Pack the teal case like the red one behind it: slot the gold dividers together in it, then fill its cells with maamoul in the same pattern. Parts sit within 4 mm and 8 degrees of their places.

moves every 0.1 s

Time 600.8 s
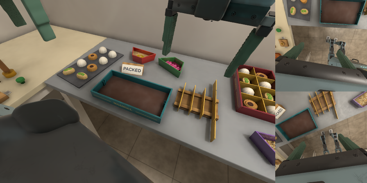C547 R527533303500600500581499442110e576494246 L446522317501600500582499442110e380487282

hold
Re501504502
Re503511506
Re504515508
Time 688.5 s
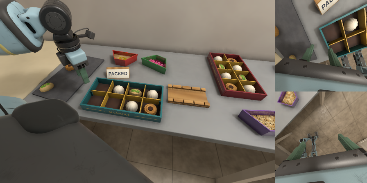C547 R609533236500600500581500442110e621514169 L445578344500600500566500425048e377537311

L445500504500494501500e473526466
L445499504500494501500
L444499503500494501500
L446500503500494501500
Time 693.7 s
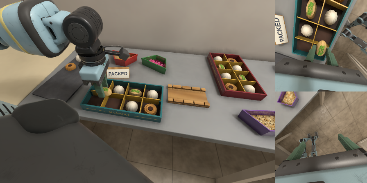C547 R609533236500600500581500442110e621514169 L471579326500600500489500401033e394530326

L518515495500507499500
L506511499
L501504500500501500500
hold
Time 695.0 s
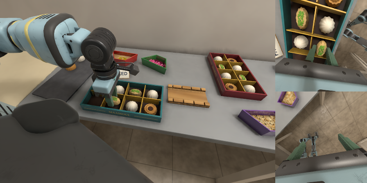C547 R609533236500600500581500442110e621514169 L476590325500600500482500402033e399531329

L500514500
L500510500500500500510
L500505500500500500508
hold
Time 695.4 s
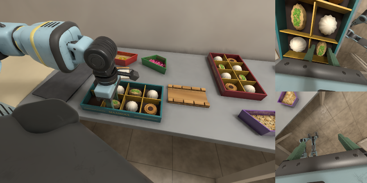C547 R609533236500600500581500442110e621514169 L476595325500600500483500402040e399533329

L500500500
hold
hold
L500495500
L500488500e498501500
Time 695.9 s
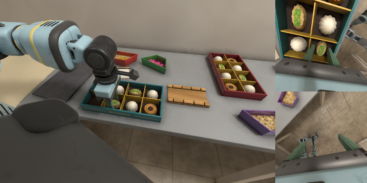C547 R609533236500600500581500442110e621514169 L476593325500600500483500402041e399532329

L500479500
L498473501500499500500
L492471508500496500500
L482473517500493500522
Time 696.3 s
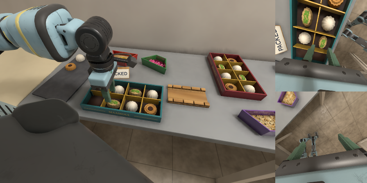C547 R609533236500600500581500442110e621514169 L473582327500600500486500401041e397530328

L472483526500490500500
L465494532500488500500
L462500535500487500500
L462501536501486500500
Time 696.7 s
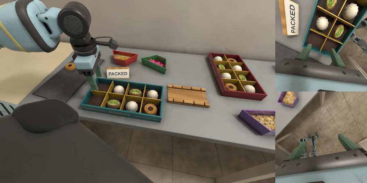C547 R609533236500600500581500442110e621514169 L460579339501600500502500400063e386533320

L462501535501486501500
L461500535500487501500
L462500536500487501500
L462500536501486501500
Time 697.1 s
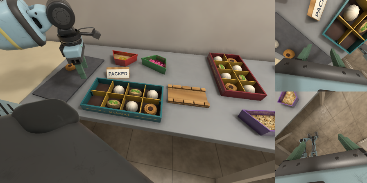C547 R609533236500600500581500442110e621514169 L441579356500600500525499403063e379536313

L462500535501486501500
L461500535501486500500
L461500536500487500500
L462501536500487501500
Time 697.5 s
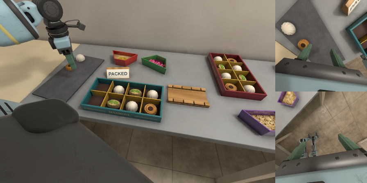C547 R609533236500600500581500442110e621514169 L426579369501600500542499409063e377538311

L464505534501487501500
L467510531501488500500
L477514521501492500500
L488516512501496501500
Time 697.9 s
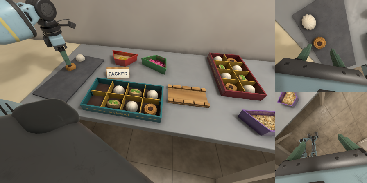C547 R609533236500600500581500442110e621514169 L413583381501600500556499417063e378537313

L496510505
hold
hold
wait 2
L502508501500500500497
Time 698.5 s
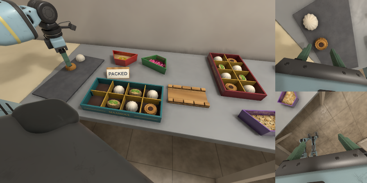C547 R609533236500600500581500442110e621514169 L412585383500600500557500418063e379537313

L503517501500500500496
L502520501
L501517501500500500497
L500510500
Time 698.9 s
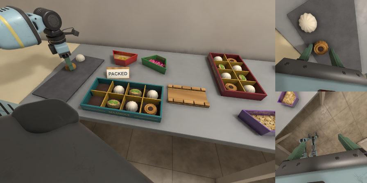C547 R609533236500600500581500442110e621514169 L412593383500600500557500418056e379538314

L500503500500500499497
hold
L500500500500500500497
hold
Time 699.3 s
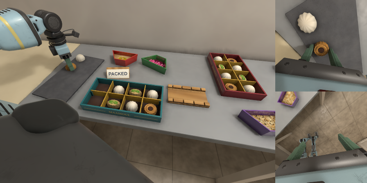C547 R609533236500600500581500442110e621514169 L412594383500600500557500418050e379538314

L501500500500500500497
hold
L500500500
hold
hold
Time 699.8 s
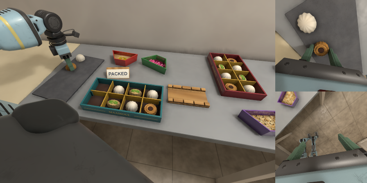C547 R609533236500600500581500442110e621514169 L413594383500600500557500418049e379538314

L500495500
L500489500
L500481500
L501475499
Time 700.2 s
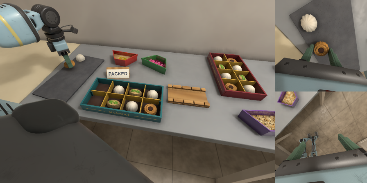C547 R609533236500600500581500442110e621514169 L412588383501600500557500418049e379537313

L508469495
L516468488
L528478479
L537492472
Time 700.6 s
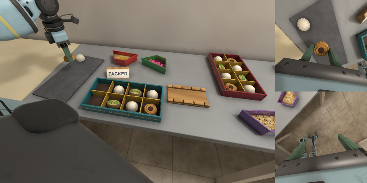C547 R609533236500600500581500442110e621514169 L422577376500600500557500418049e379536313

L540499469
L540501469
L542501468
L542500468
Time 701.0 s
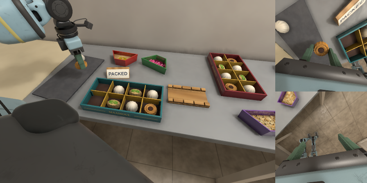C547 R609533236500600500581500442110e621514169 L439577363500600501557501418049e380535314

L541500468
L541501468e511493511
L539505469e514496513
L535510472e514495512
